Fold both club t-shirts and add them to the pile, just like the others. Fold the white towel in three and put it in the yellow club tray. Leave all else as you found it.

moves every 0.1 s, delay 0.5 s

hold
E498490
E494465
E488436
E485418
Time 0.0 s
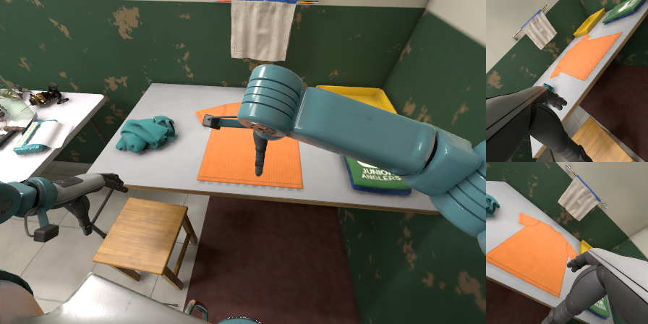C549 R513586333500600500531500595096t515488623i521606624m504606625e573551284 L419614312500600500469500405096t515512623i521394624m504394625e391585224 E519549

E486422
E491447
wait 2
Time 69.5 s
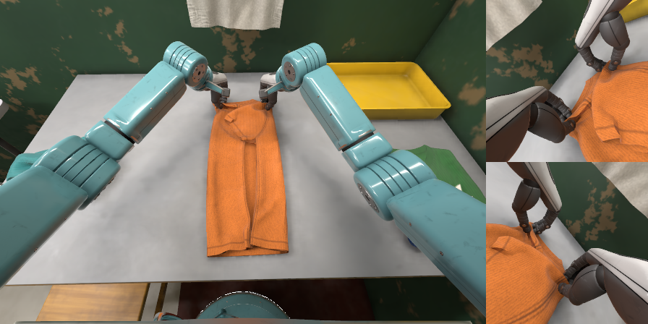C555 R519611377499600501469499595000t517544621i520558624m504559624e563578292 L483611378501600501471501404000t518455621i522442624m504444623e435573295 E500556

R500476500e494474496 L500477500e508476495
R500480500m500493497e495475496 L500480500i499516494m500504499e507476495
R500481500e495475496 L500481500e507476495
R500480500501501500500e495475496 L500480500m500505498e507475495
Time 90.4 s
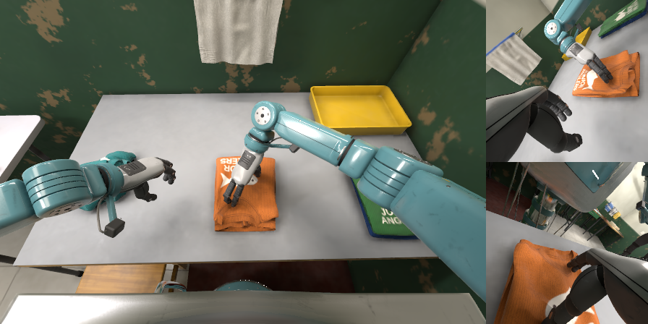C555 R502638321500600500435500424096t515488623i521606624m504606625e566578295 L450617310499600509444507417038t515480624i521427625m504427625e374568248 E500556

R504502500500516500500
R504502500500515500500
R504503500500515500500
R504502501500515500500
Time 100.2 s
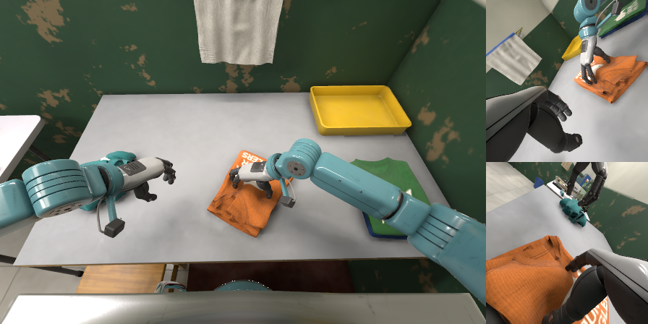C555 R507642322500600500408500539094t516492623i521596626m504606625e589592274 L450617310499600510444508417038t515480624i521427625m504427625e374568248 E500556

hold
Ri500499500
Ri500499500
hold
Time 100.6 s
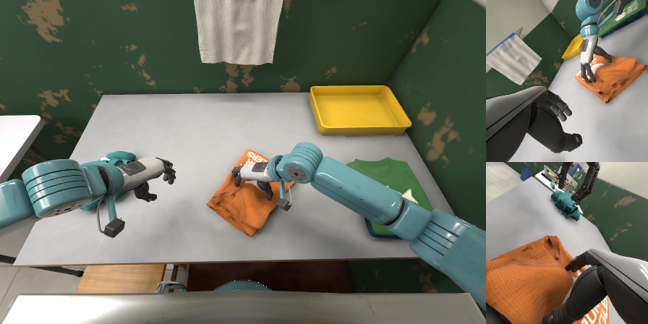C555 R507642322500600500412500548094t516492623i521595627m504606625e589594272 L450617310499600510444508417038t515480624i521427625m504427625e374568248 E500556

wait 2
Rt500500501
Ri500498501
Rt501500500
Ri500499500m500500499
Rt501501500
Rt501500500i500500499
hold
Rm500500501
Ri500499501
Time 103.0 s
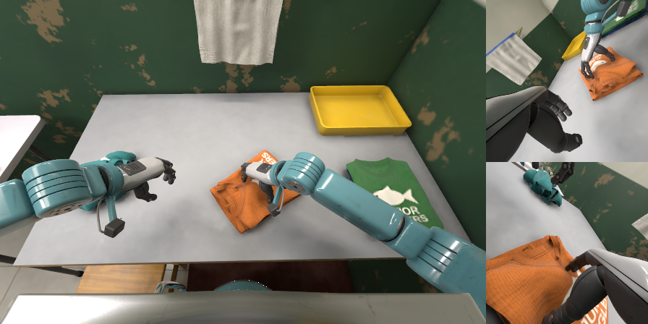C555 R511642323500600500432500574094t516492623i521596627m504606625e588598266 L450617310499600509444508417038t515480624i521427625m504427625e374568248 E500556

R507502500500515500500i500499500
R507502500500515500500i500499500
R506502500499515499500
R506501501499516499500i500499501
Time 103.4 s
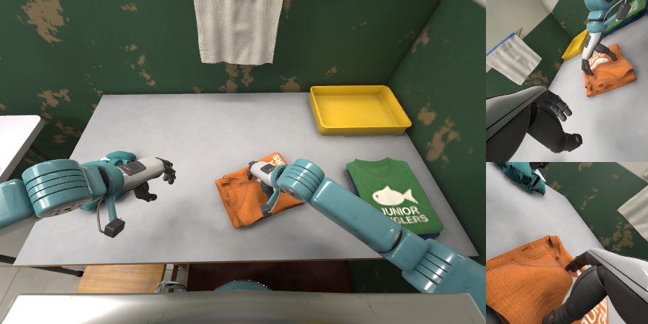C555 R514642323500600500453500588095t516492623i521597626m504606625e585602260 L450617310499600509444508417038t515480624i521427625m504427625e374568248 E500556

R507502501500516500500i500498501
R507502500500515500500i499497501
R507502500500515500500t500500499
R507502501500516499500m500499500
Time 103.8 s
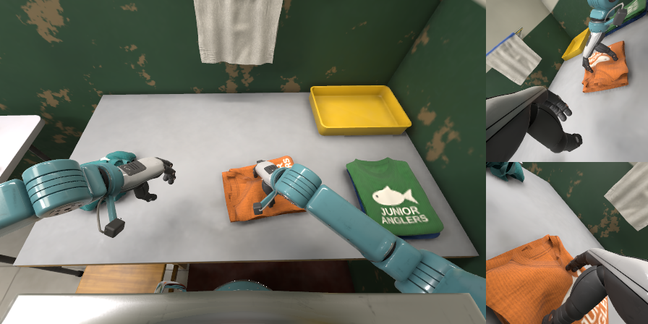C555 R516642323500600500472500596095t516492623i521597626m504606625e582604257 L450617310499600510444508417038t515480624i521427625m504427625e374568248 E500556

R507501501500516499500i500499500
R507502500500515499500t501501500
R505502500500510500500
Ri499500500
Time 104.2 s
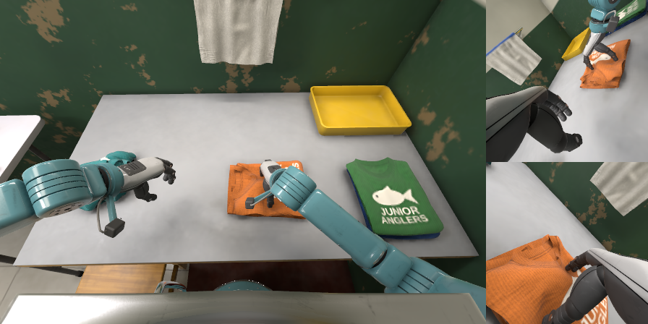C555 R518642324500600500491500600094t516492623i521596627m504606625e578606254 L450617310499600510444508417038t515480624i521427625m504427625e374568248 E500556

Rt502500500m500501500
hold
Ri501500500
hold
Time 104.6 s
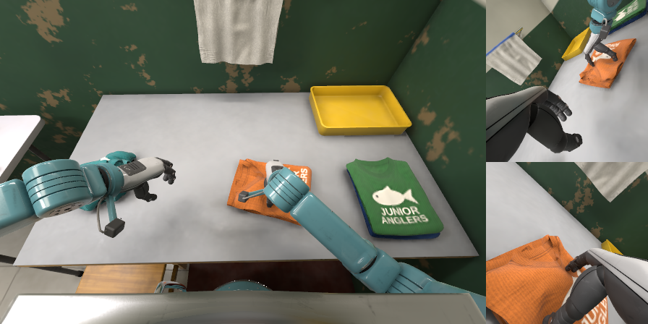C555 R521642324500600500512499599094t516492622i521595627m504606625e573608252 L450617310499600509444508417038t515480624i521427625m504427625e374568248 E500556

hold
hold
Ri499500500
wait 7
Ri500501500
hold
hold
R501501500499501500500t502501501m499500500
R502502500499505500500
R505502501499511499500
R506501501499514499500
R507502501500515500500i500501500
R508502501500515500500
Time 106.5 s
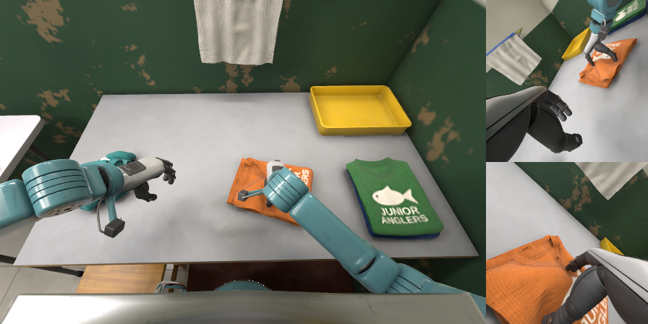C555 R521642324500600500514500599095t517491622i521597626m504607625e573608252 L450617310499600510444508417038t515480624i521427625m504427625e374568248 E500556

R508501500500516500500t500501500i500501499
R507502500500516500500m500499500
R507502501499515499500i500501499
R507502501499515499500i500500501m501499500
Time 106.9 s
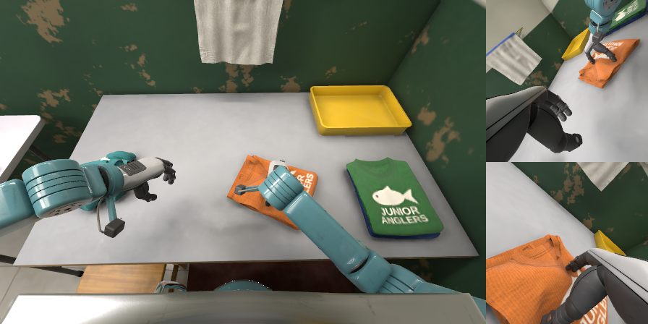C555 R523642324500600500528500596095t518492623i521597626m504607625e569608252 L450617310499600509444508417038t515480624i521427625m504427625e374568248 E500556

R507501501500515500500i500498501
R508502500500515500500i500498500
R507502500500515500500t499500500
R507502500500516499500i500501500
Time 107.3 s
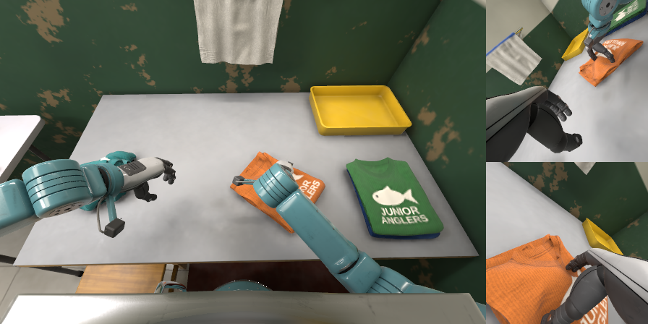C555 R526642325500600500549500587095t518492623i521598626m504606625e564609251 L450617310499600509444508417038t515480624i521427625m504427625e374568248 E500556

R507501501500516499500i500499501
R507501501500515500500m499500501
R508502501500515500500t501501500i499499500
R508502501500515500500
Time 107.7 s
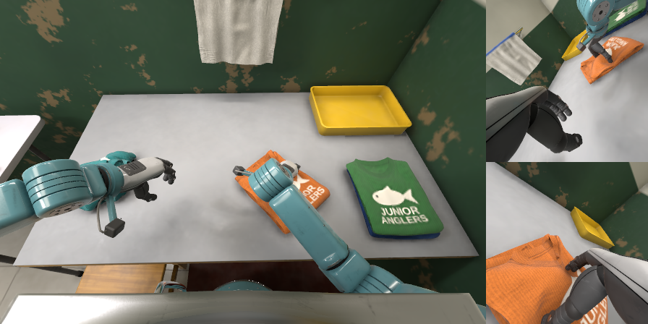C555 R529642325500600500566500575095t517492623i521597626m505606625e559609251 L450617310499600510444508417038t515480624i521427625m504427625e374568248 E500556

R507501500499515500500i499501499
R507501500500516500500i500501499
R508502501500516500500
R507502501500515500500i500499500
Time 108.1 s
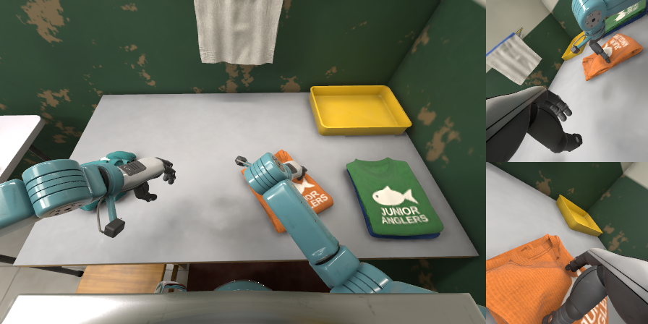C555 R531642325500600500581500559095t516492622i521597627m505606625e554608252 L450617310499600510444508417038t515480624i521427625m504427625e374568248 E500556

R507501501500515500500i500497501m499500499e495496509
R507501500500515500500i500496501
R508502500500515500500i500496501m499501499
R506501500499511499500t501500500
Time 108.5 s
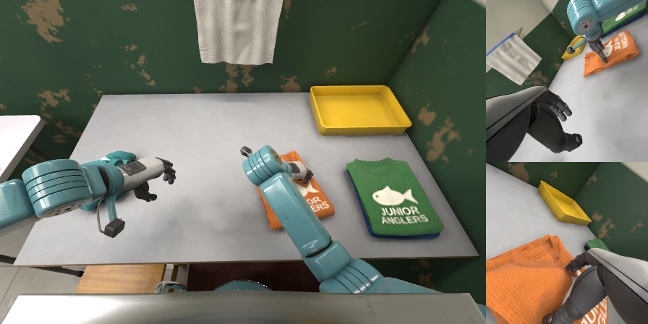C555 R534642326500600500592500540095t516492622i521598626m504606626e549607254 L450617310499600509444508417038t515480624i521427625m504427625e374568248 E500556

hold
R501502500500502500500m500501500
hold
hold
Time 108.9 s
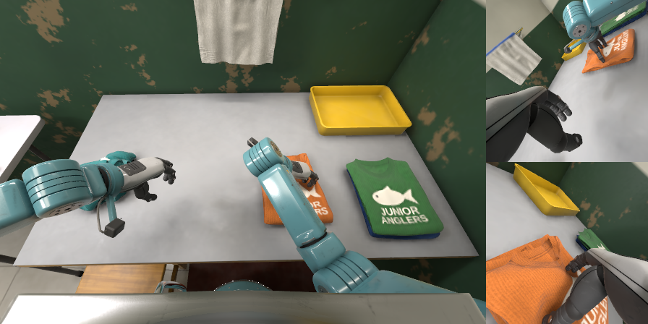C555 R537642326500600500598500520094t516492622i521596626m504605625e547606257 L450617310499600510444508417038t515480624i521427625m504427625e374568248 E500556

Rm501501501
hold
Rt502501500
R501501500i499499501
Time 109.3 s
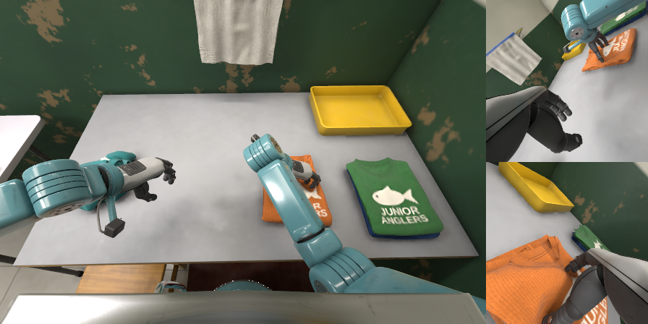C555 R538642326501600500599499513094t516491622i521594627m503606625e545605259 L450617310499600509444508417038t515480624i521427625m504427625e374568248 E500556

R501500500
Ri499500500
Ri500502499m500501499
Ri500503498
Ri500504499
Ri500502500
Ri500501500
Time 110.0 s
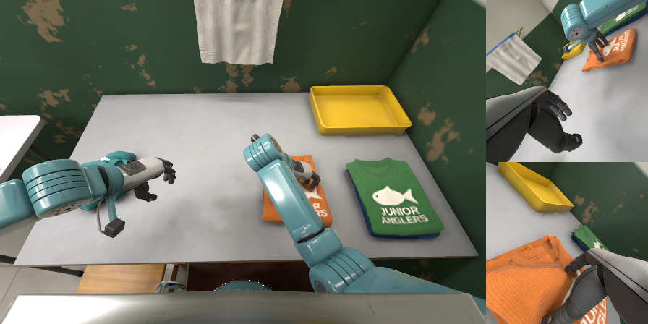C555 R538642326501600499599499513094t517492622i520594627m504606626e545605259 L450617310499600509444508417038t515480624i521427625m504427625e374568248 E500556

Rm500499500
hold
Ri500499500
Ri500498501
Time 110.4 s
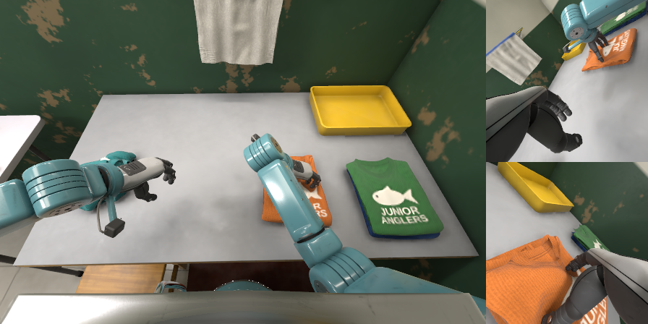C555 R538642326501600499599499513096t518492622i520598626m504607625e545605259 L450617310499600509444508417038t515480624i521427625m504427625e374568248 E500556

Rm500499501
Rt500500501
hold
Rt500501500i500500499
Rt500501500i500501499
hold
Ri500499501
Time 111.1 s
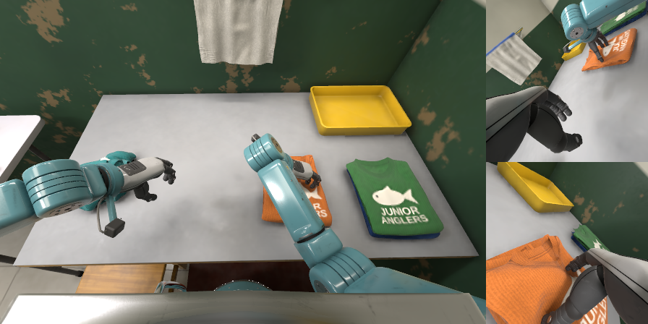C555 R538642326501600499599499513095t518492622i521596627m504607625e545605259 L450617310499600510444508417038t515480624i521427625m504427625e374568248 E500556

Ri500498501
hold
Ri501500500
Rm499499499
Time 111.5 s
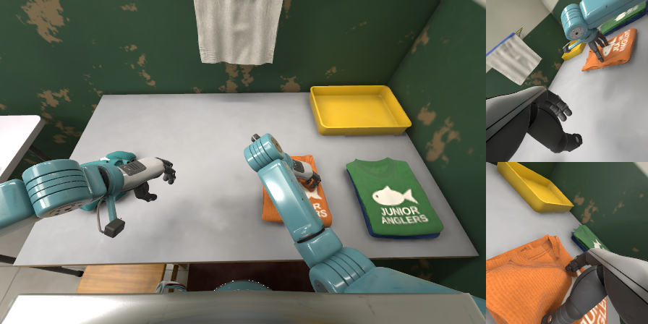C555 R538642326501600499599499512095t517492622i521597626m504606626e545605259 L450617310499600509444508417038t515480624i521427625m504427625e374568248 E500556

Ri500501499
hold
Ri500501499
Ri500499501
Ri500497501m501500500
Rm501500501
Ri500499500
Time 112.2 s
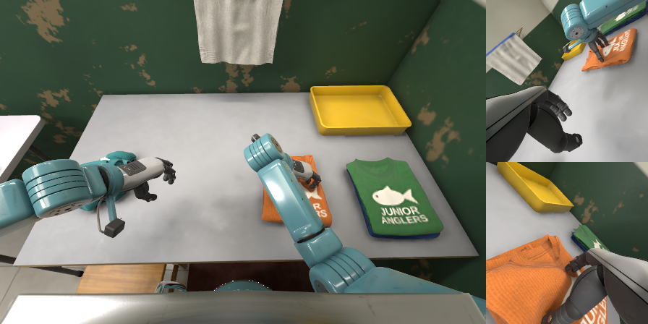C555 R538642326501600499599499512095t517492622i521596626m504606625e545605259 L450617310499600509444508417038t515480624i521427625m504427625e374568248 E500556

hold
hold
hold
hold
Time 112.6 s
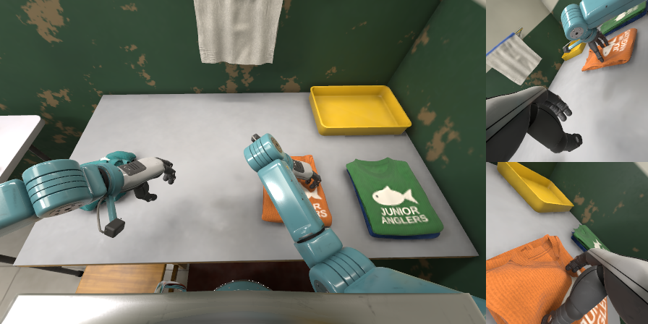C555 R538642326501600499599499512095t517492622i521596626m503606625e545605259 L450617310499600509444508417038t515480624i521427625m504427625e374568248 E500556

Rm500501500
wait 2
R500500500501500500500t499507503i500497501m500498500
R500499500503500500500t498516503i500494500m500492500e505502499
R500497500505500500500t498517502i500492499m500488500e509503497
R500495499507499501500t499512500m500489500e510504494
R501492498510499501500t500508499i500494499m500488500e514505492
R501488498512499500500t500506500m500488500e518505492
R500482496513498500500t500503500i500496500m500488500e517505491
R500478495514497499500t500503500i500495500m500495500e515505489
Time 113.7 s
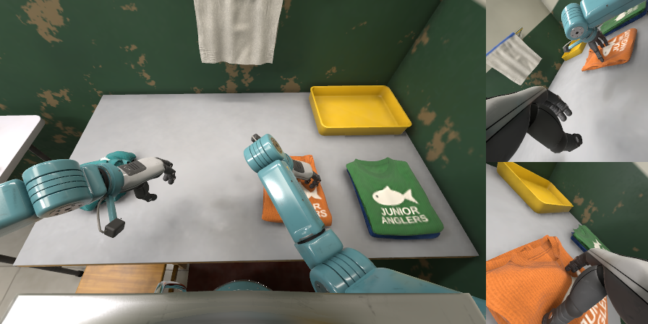C555 R538642326501600502599499512088t516496624i521594627m504604626e546605258 L450617310499600509444508417038t515480624i521427625m504427625e374568248 E500556

R500480495512495499500t500498500i501500500m500500499
R501485496509493498500t500507499i500495499m500498499
R503489497504490497500t500501500i500499500m500498500
R505492497500487496500t500503500i500497500
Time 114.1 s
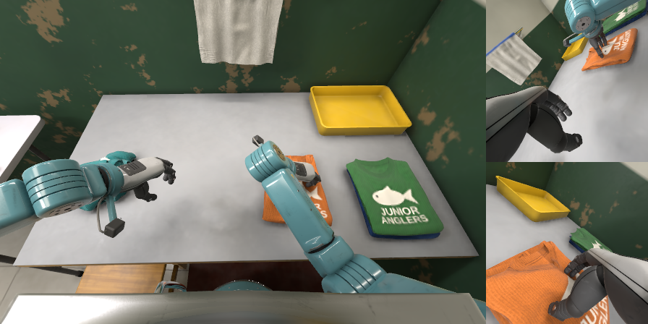C555 R538638326500599515599498514062t515510625i521585625m504588626e552607256 L450617310499600510444508417038t515480624i521427625m504427625e374568248 E500556

R507492497498486496500t500497500i500501500
R509493497498486496500i500501500
R510494497498486496500
R512494497499486496500m500501500
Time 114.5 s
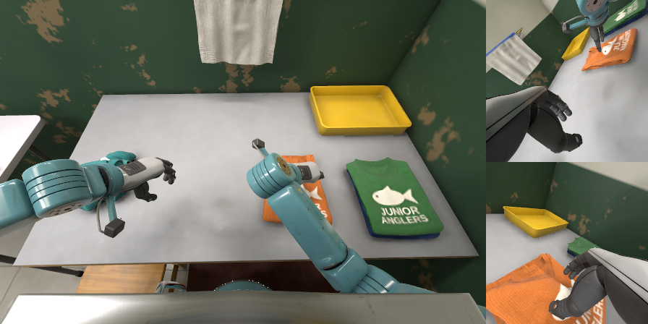C555 R538629325499595533598494520056t515512625i521582625m504583625e558609251 L450617310499600509444508417038t515480624i521427625m504427625e374568248 E500556

R513495496499486496500t500499500
R514495496498486495500i500501500e519499488
R514496496498487495500
R514497496498487496500t500499500
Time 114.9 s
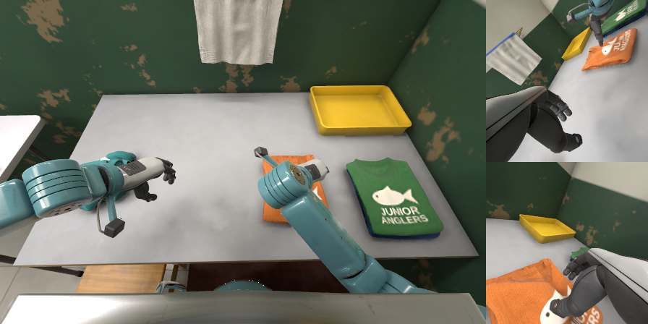C555 R541626323498595531591489539053t515513624i521581625m504581625e566609249 L450617310499600509444508417038t515480624i521427625m504427625e374568248 E500556

R515497496498486496500
R514498496499486496500t500499500i500501500m500501500
R513498496499486496500
R512499496498486496500
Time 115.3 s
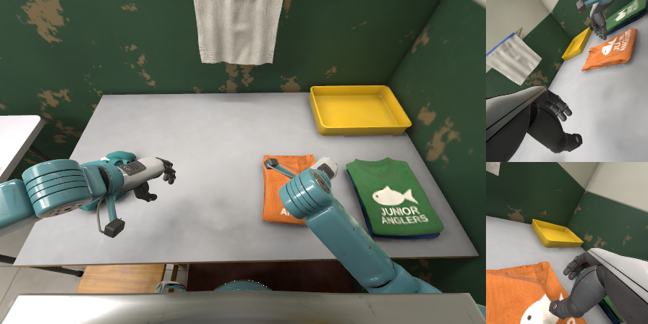C555 R547623321499596528578484560055t515512624i521582625m504582625e578608244 L450617310499600509444508417038t515480624i521427625m504427625e374568248 E500556

R511499496497486496500
R511500496496487497500t500501500i500499500
R510500496496487498500m500499500
R510500496496486498500m500499500e529481498
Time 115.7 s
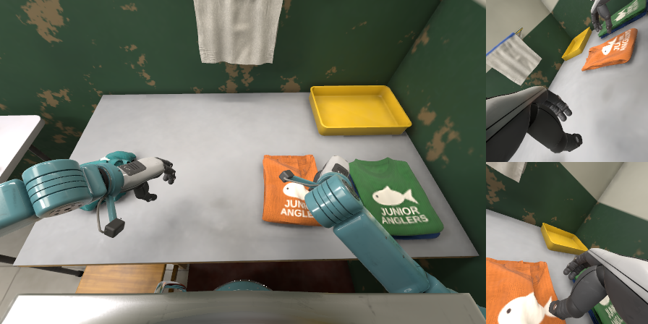C555 R552622320499596526565481573056t515511624i521582625m504582625e587606242 L450617310499600509444508417038t515480624i521427625m504427625e374568248 E500556

R510500496496486498500t500505500i500497500m500498500
R510500496496486498500t500501500i500499500m500499500
R509500496496487498500t500504500i500497500m500498500
R509500496496488498500t500499500i500499500m500499500
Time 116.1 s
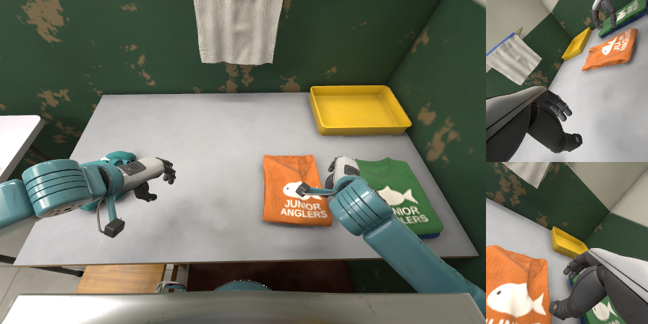C555 R557622318499598522548481586057t515511624i521583625m504583625e599601239 L450617310499600509444508417038t515480624i521427625m504427625e374568248 E500556

R508500497497489498500i500500501
R506500498498491499500i500501500
R504500498498495499500
R502500499499497499500
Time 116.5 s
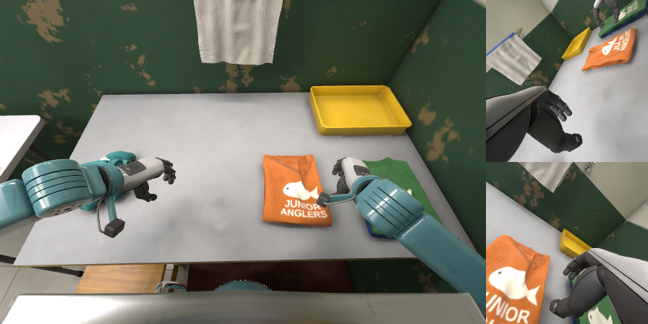C555 R561622316499599516528485595052t515514624i521580625m504581625e611592238 L450617310499600509444508417038t515480624i521427625m504427625e374568248 E500556

hold
R501500500
hold
hold
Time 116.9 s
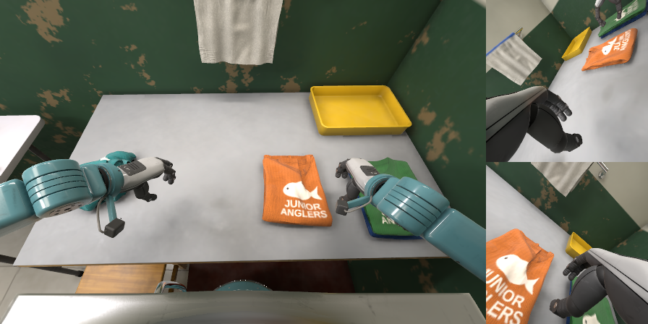C555 R565622314499599511512489599052t515514624i521580626m504581625e618585237 L450617310499600509444508417038t515480624i521427625m504427625e374568248 E500556

R496500501500499500500 L501500500500499500500
R490500502499498500500 L501501500500498500500m500499500
R482500503499496500500 L502502501500497500500
R475501504500494500500 L503502502500496500500t500501500i500499500m500498500
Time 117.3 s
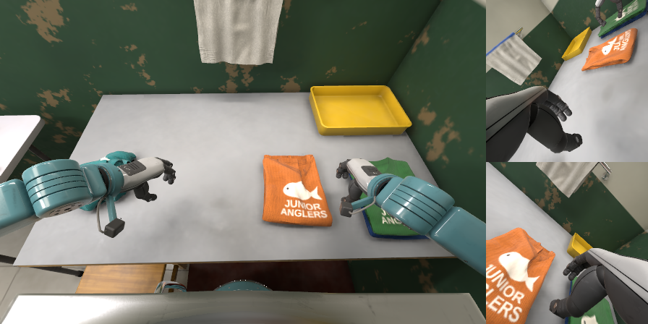C555 R565622314500599510509490599052t515513624i521580625m504581625e620583237 L450617310499600509444507417038t515480624i521427625m504427625e374568248 E500556

R470501506500493500500 L504503502500495500500m500499500
R467501506499493500500 L504504502499494499500t500502500i500498500m500499500
R466501506499492500500 L504504502499494499500m500499500
R466501506500492500500 L504504502500494500500
